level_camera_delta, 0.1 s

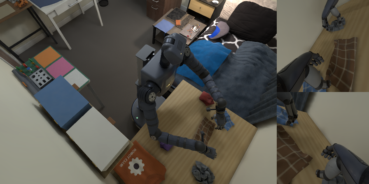R 492 1233 85, 6 100 -1, 96 -6 -26, 50, tips 15 14 124, 21 79 125, 4 79 125, -13 80 122, -27 82 109. L 601 1239 303, 0 100 0, -23 0 97, 65, tips 15 -7 124, 21 -86 125, 4 -87 125, -12 -87 122, -28 -89 109. Base. Camera 1310, -3 90 44, 100 3 0

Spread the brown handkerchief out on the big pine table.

R491490494500502499501t500499500i500500500m500500500r500500500l500500500 L501492503499513500499t500500500i500500500m500499500r500500500l500501500 B500500500
